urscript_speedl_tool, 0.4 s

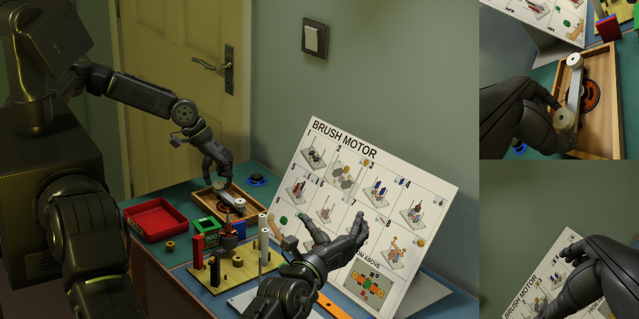R 166 634 1020, -2 -16 99, 100 -1 2, 81, tips 13 -10 103, 18 89 104, 3 90 105, -11 90 102, -24 88 86. L -53 829 1503, -3 100 1, -95 -3 32, 22, tips 13 -15 104, 13 -63 105, 5 -36 62, -8 -34 55, -19 -34 49. Base. Camera 884, 0 45 89, 100 0 0

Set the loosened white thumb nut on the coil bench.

speedl(in_tool([-0.001, 0.001, 0.001, 0.00, 0.00, 0.00]), a=5) # right
rq_move(0) # right
set_thumb([0.000, 0.000, 0.000]) # right
set_index([0.000, 0.000, 0.000]) # right
set_middle([0.000, 0.000, 0.000]) # right
set_ring([0.000, 0.000, 0.000]) # right
set_little([0.000, 0.000, 0.000]) # right
speedl(in_tool([0.001, -0.003, -0.002, 0.02, 0.01, 1.42]), a=5) # left
rq_move(184) # left
set_thumb([0.000, 0.000, 0.000]) # left
set_index([0.000, 0.000, 0.000]) # left
set_middle([0.000, 0.000, 0.000]) # left
set_ring([0.000, 0.000, 0.000]) # left
set_little([0.000, 0.000, 0.000]) # left
set_base([0.000, 0.000, 0.000])
